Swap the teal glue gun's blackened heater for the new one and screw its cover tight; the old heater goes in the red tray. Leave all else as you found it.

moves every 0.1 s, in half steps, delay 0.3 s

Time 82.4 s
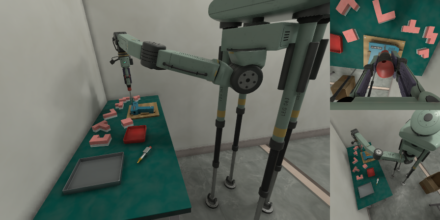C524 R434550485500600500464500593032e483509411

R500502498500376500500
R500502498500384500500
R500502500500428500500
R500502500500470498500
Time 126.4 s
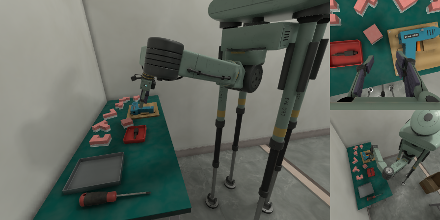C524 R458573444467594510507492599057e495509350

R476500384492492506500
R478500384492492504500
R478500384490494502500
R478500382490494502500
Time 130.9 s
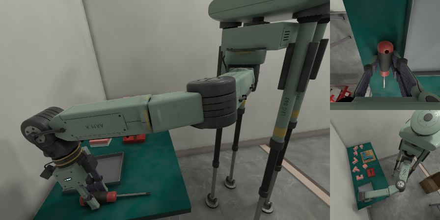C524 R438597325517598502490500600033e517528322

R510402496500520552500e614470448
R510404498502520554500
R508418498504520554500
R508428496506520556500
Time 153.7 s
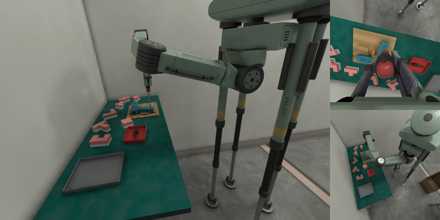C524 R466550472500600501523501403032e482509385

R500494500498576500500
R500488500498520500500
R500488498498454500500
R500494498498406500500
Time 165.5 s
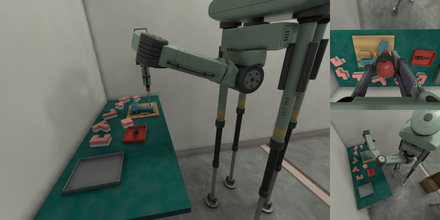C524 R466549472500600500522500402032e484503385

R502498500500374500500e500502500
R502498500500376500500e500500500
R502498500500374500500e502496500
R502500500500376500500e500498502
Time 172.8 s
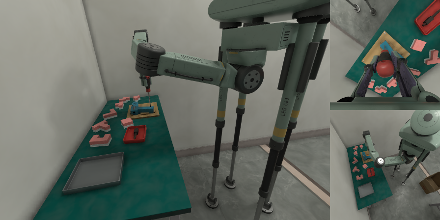C524 R466550472500600500432500427032e482511386

R500498500500498500500
R500486500500482500500
R500472500500460500500
R498468500500432500500
R496476500500412500500
R490486502500402500500
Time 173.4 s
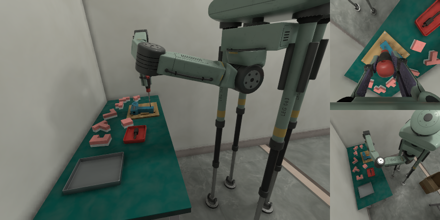C524 R466550472500600500435500424032e482510386

R488492504502402502500
R484496506504402502500
R482498504504400502500
R482500506504400502500
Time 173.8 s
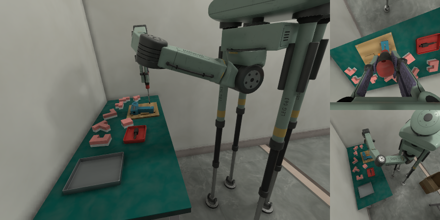C524 R465544472500600500496500400032e484503386

R482500506504402502500
R480500508504400500500e500500508
R480500506504402500500e496506510
R482500508504402500500e500496510
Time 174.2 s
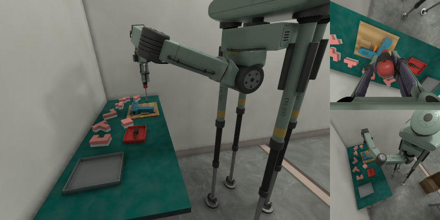C524 R461544474498600502563503422032e486498387

R482498508504402500500e500496510
R482500510504404500500e496508512
R478502508506400498500e496506512
R478500510506400498500
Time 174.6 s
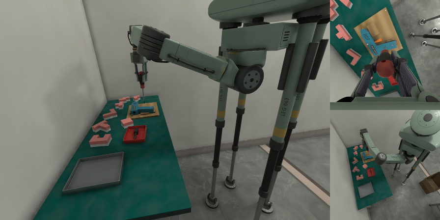C524 R457544475497600503596504474032e486498388

R480498510504400498500e500498516
R480498510504402498500e494508522
R476500510504400496500e496506520
R476500510504402498500
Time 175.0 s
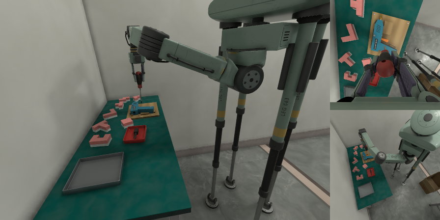C524 R453544477496600503590502543032e486498391

R476498512504400498500
R476498512504400498500
R476500512502402496500
R474500512502400496500
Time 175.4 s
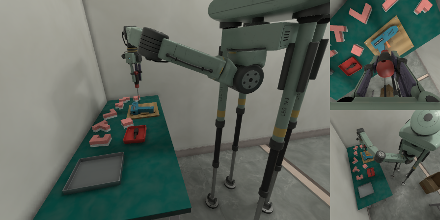C524 R449544479496600503542499591032e485499395

R474498514502400496500
R472498512502400496500
R472500512500400496500
R474502512500400498500
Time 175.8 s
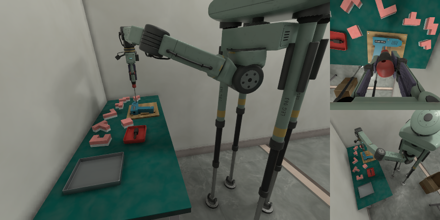C524 R443544482497600502472497596032e486497401

R476504512498406498500
R480514508498430498500
R486522506500454498500
R492518502500478500500
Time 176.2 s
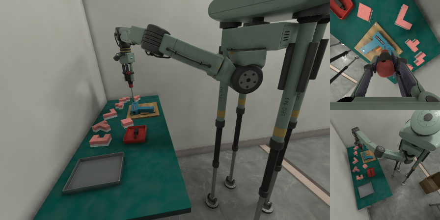C524 R438544484499600501415499553032e487496409

hold
R500500500
hold
R500500500
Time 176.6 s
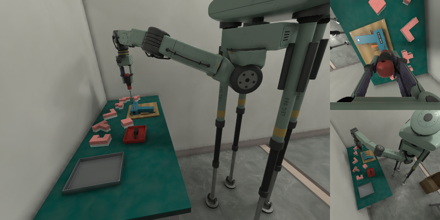C524 R435548486500600500402500519032e487498413

R500508500
R500516498500508500500
R500514498500550500500
R500506498500596500500
R500506500500620500500
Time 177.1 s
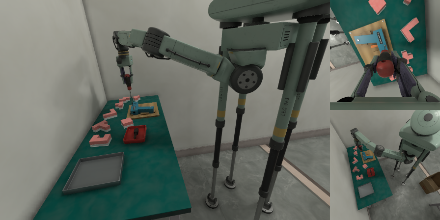C524 R435549486500600500402500519032e487499413

R502506498500626500500
R502506498500628500500
R502506498500626500500
R500506498498628498500
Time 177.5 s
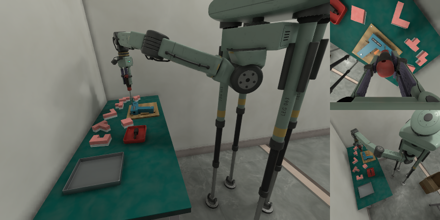C524 R435549485500600500434500575032e486501412

R500506498498628498500
R500506496498628500500
R500506496500626500500
R498506496500628500500
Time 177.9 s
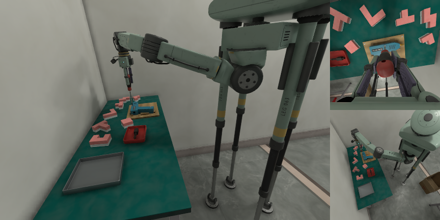C524 R435549485500600500518500598032e485503411

R498506498498628500500
R498506498498626500500
R498506498498626500500
R496506498498626500500
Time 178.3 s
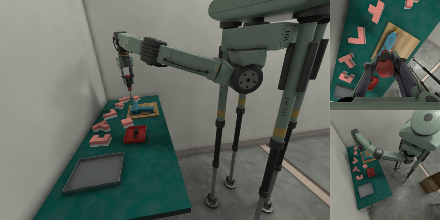C524 R435549485500600501588500547032e484505410

R496506498498626500500
R496504500498626500500
R498504500498626500500
R498504500500626500500
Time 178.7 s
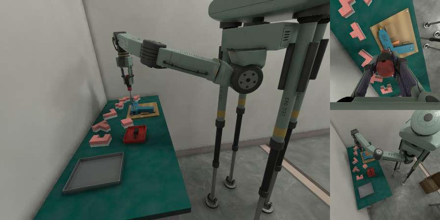C524 R434549484500600501592500461032e483508410

R498504500500628502500
R498504502500630502500
R500504502498618502500
R500498502498576500500
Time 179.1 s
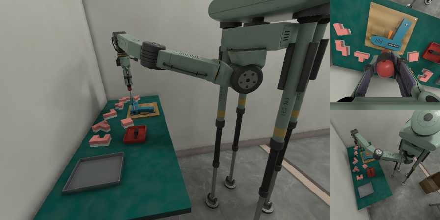C524 R434549485500600501527501404032e483509411

R500490500498524500500
R500490498500456500500
R502492498500406500500
R500498498500380500500
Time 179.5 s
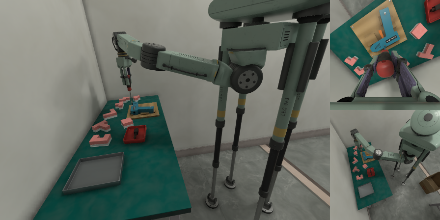C524 R434549485500600500461500408032e483510412

R500500500500376500500
R502500500500374500500
R502500498500374500500
R502498498500374500500
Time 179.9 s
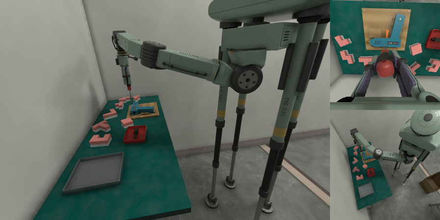C524 R434548485500600500525500403032e483509412

R502500500500376500500
R502500500500374500500
R502500500500374500500
R502498500500376500500
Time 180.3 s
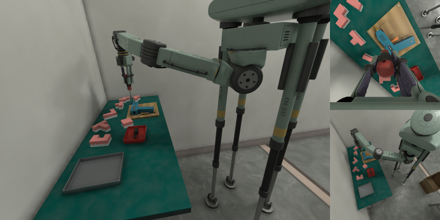C524 R434548484500600500591500459032e483507411

R502500502500376500500
R502498502500374500500
R502500502500372500500
R500500502500374500500
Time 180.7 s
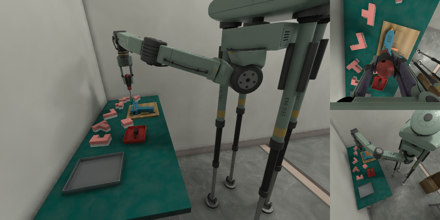C524 R435548484500600500589500545032e484505411

R500500502500376500500
R500498502500378500500
R500498502500378500500
R498500502500374500500
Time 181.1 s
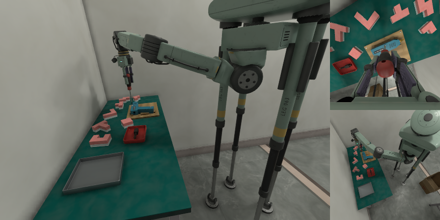C524 R435548485500600500518500598032e485503411

R498500502500374500500
R498498502500374500500
R498498500500380500500
R498500500500426500500
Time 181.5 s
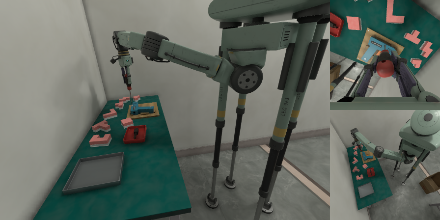C524 R435548485500600500436500577032e486501412

R498500498500472500500
hold
hold
R502508500500500500500
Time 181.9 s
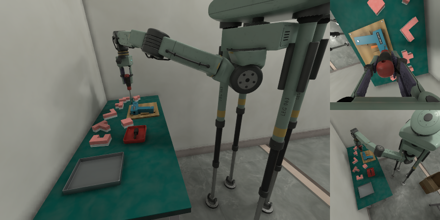C524 R434548485500600500402500520032e487499413

R502514500500508500500
R500512500500550500500
R502506500500596500500
R502504500500620500500
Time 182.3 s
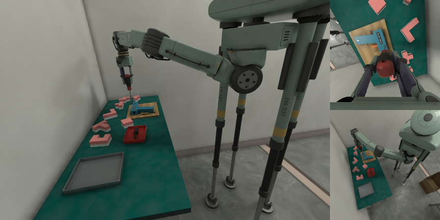C524 R435549485500600500402500519032e487499412

R502504500500624500500
R502504498500626500500
R502504498500628500500
R500504498500626498500
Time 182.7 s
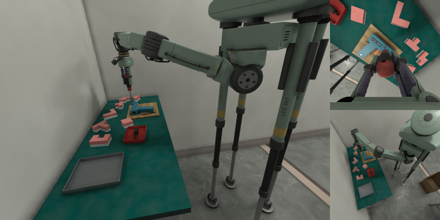C524 R435550485500600500434500575032e486501411

R500504498500626498500
R500504498500628500500
R500504498500628500500
R498504498500628498500
